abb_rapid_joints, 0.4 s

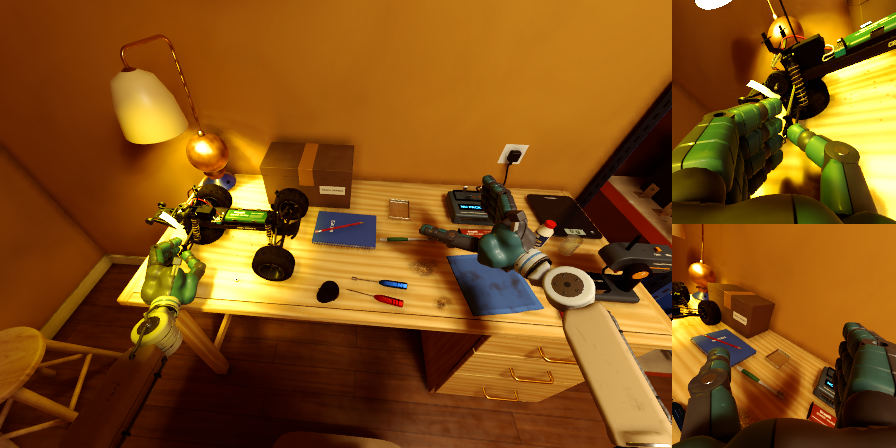R joints 3 28 100 81 -29 22, 627 -262 222, 87 48 -13, 49 -82 28, 156, tips 0 -96 181, 43 93 184, 14 93 184, -14 93 184, -43 93 184. L joints -10 21 92 -60 -20 146, 542 493 72, 91 37 -21, 24 -85 -47, 6, tips 0 19 180, 43 -13 182, 14 -13 182, -14 -13 182, -43 -13 182. Torso joints 544. Camera 101 7 695, 70 6 -71, 8 -100 0
T_ROB_R: MoveAbsJ [2.6,27.5,100.2,80.7,-29.4,21.9], vmax, fine, tool0;
T_ROB_R: g_MoveTo 156.4;
T_ROB_R: Set_thumb [0.0,-95.8,180.6];
T_ROB_R: Set_index [42.7,92.8,183.7];
T_ROB_R: Set_middle [14.2,92.8,183.7];
T_ROB_R: Set_ring [-14.2,92.8,183.7];
T_ROB_R: Set_little [-42.7,92.8,183.7];
T_ROB_L: MoveAbsJ [-10.5,21.1,91.7,-59.6,-19.7,145.9], vmax, fine, tool0;
T_ROB_L: g_MoveTo 5.8;
T_ROB_L: Set_thumb [0.0,18.7,180.2];
T_ROB_L: Set_index [42.7,-12.9,181.9];
T_ROB_L: Set_middle [14.2,-12.8,181.9];
T_ROB_L: Set_ring [-14.2,-12.9,181.9];
T_ROB_L: Set_little [-42.7,-12.8,181.9];
Set_torso [544.4];

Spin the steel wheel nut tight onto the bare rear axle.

T_ROB_R: MoveAbsJ [2.7,27.5,100.1,80.7,-29.4,21.9], vmax, fine, tool0;
T_ROB_L: MoveAbsJ [-10.4,21.1,91.6,-59.5,-19.7,145.8], vmax, fine, tool0;
T_ROB_L: g_MoveTo 0.0;
T_ROB_L: Set_thumb [0.0,1.5,175.5];
T_ROB_L: Set_index [42.7,1.2,175.4];
T_ROB_L: Set_middle [14.2,1.3,175.4];
T_ROB_L: Set_ring [-14.2,1.2,175.4];
T_ROB_L: Set_little [-42.7,1.3,175.4];
